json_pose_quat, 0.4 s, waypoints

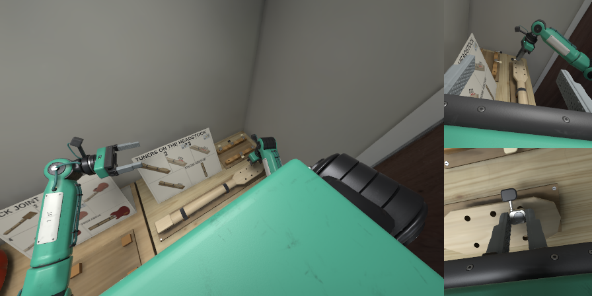R 414 -474 961, 21 0 -98, -4 -100 0, 21. L 568 34 1255, -15 -98 -14, -98 13 14, 110. Base. Camera 117 -43 1703, 52 -35 -78, -56 -83 0
{"right": {"position": [0.414, -0.474, 0.961], "rotation": [0.000, -0.994, 0.022, -0.104], "gripper": 0.021}, "left": {"position": [0.568, 0.034, 1.255], "rotation": [0.526, 0.531, -0.537, 0.390], "gripper": 0.110}, "base": [0.000, 0.000, 0.000]}

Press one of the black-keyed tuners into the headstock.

{"right": {"position": [0.415, -0.475, 0.959], "gripper": 0.000}}
